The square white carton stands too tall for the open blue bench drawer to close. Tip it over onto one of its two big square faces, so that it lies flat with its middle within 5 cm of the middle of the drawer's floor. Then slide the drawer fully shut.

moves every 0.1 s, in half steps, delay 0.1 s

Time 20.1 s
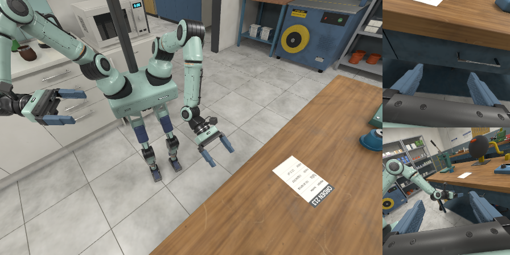C547 R410582357599511502501515401094e359528412 L525652350554549432422500438094e498559428

hold
hold
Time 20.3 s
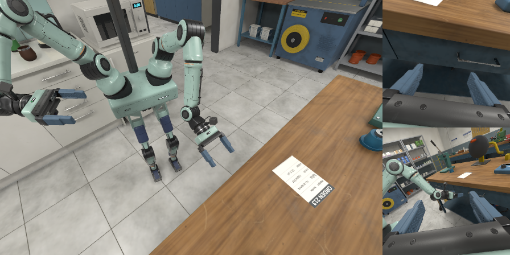C547 R410582357599511502501515401094e359528412 L525652350554549432422500438094e498559428

hold
hold
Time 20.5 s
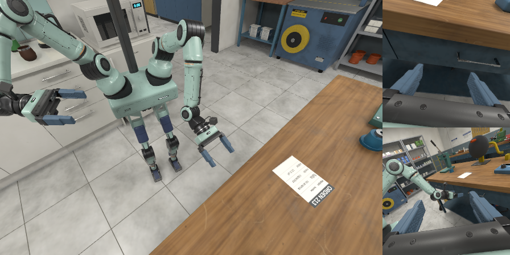C547 R410582357599511502501515401094e359528412 L525652350554549432422500438094e498559428

hold
hold
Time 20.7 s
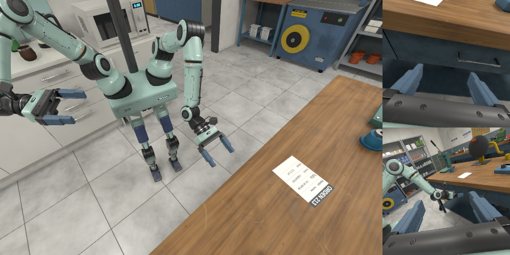C547 R410582357599511502501515401094e359528412 L525652350554549432422500438094e498559428

hold
hold
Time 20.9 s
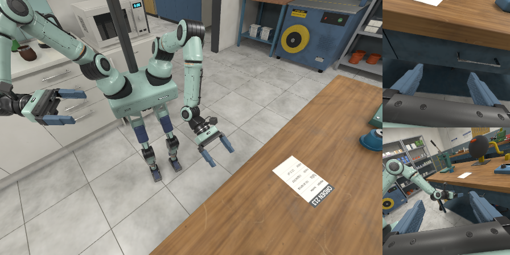C547 R410582357599511502501515401094e359528412 L525652350554549432422500438094e498559428

hold
hold
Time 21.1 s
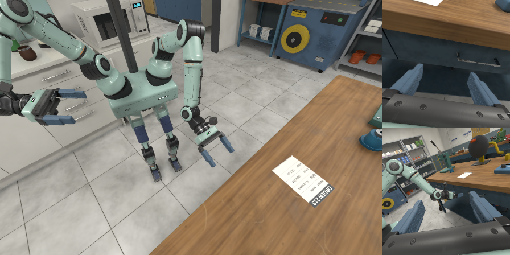C547 R410582357599511502501515401094e359528412 L525652350554549432422500438094e498559428

hold
hold
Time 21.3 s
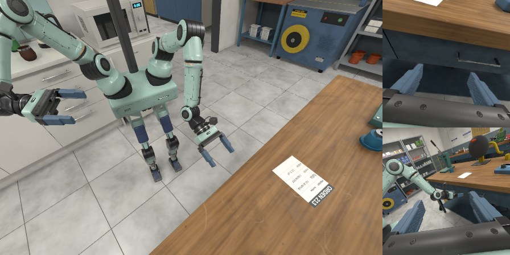C547 R410582357599511502501515401094e359528412 L525652350554549432422500438094e498559428

done
